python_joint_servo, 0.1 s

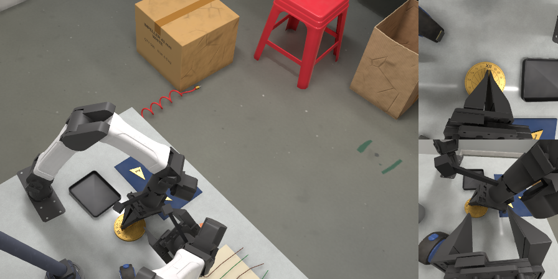R joints 27 -5 140 10 39 116, 267 -16 124, -3 85 -52, 95 18 24, 75. L joints 41 31 98 73 70 39, 205 62 29, -50 -2 -87, -4 100 0, 2. Camera -88 -605 1373, 39 47 -79, 82 -56 8
right.servo_j([0.479, -0.093, 2.449, 0.171, 0.689, 2.022])
right.gripper.move(0.075)
left.servo_j([0.718, 0.538, 1.716, 1.280, 1.223, 0.684])
left.gripper.move(0.002)

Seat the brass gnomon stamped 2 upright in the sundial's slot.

left.servo_j([0.705, 0.575, 1.689, 1.311, 1.198, 0.659])
left.gripper.move(0.000)
